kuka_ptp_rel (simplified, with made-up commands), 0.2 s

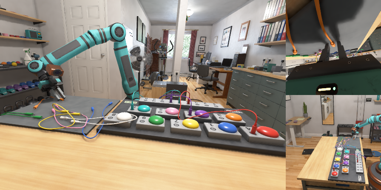R joints 35 10 111 37 89 -134, 590 -211 26, 3 72 -69, -100 4 0, 25. Base. Camera 1115 511 289, -89 -35 -29, -38 92 3

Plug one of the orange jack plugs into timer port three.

PTP_REL {A1 0.01, A2 0.03, A3 -0.01, A4 0.02, A5 0.05, A6 -0.01}
GRIP(2.7)
